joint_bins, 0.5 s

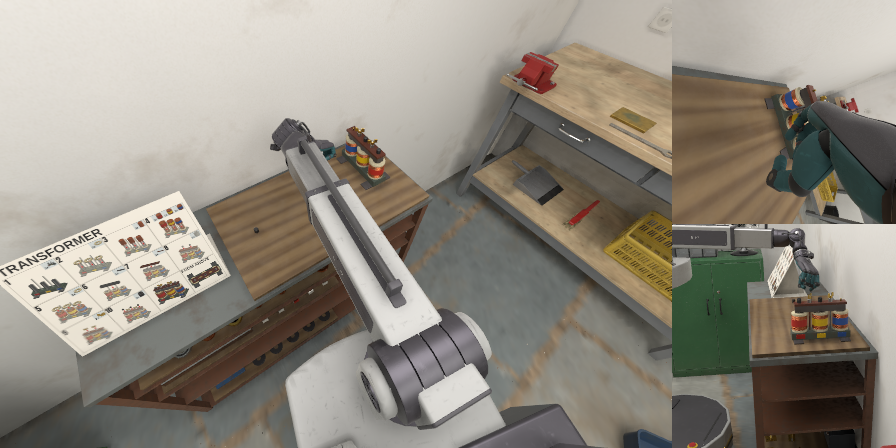R joints -7 87 137 -39 -76 49, 713 -37 144, -21 -22 -95, 74 -67 -1, 11, tips 17 26 104, 17 69 105, 6 36 86, -9 31 75, -19 32 67. Torso joints 689. Base. Camera 22 149 837, 54 -18 -82, -32 -95 0

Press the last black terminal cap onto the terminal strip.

86 113 95 126 146 130 30 128 128 128 128 128 128 128 128 128 128 128 129 128 128 130 128 128 128 128
